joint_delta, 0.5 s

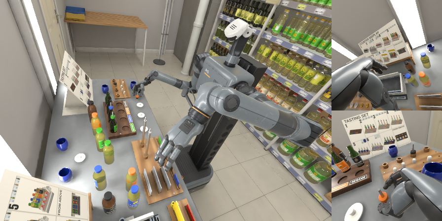R joints -18 13 26 115 54 -64 27, 453 -401 31, 32 69 -65, 83 -53 -16, 22, tips 17 19 123, 26 72 124, 6 44 75, -13 40 67. L joints 66 99 -45 99 -99 79 -136, 558 377 378, 0 0 -100, -91 -42 0, 96, tips 17 13 122, 29 -106 123, 6 -107 125, -18 -107 121. Torso joints 686. Base. Camera 769 637 815, -39 -66 -64, -91 37 17

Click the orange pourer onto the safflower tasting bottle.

R499531484580421448580501t500501500i500500500m500500500r500500500 B500500500
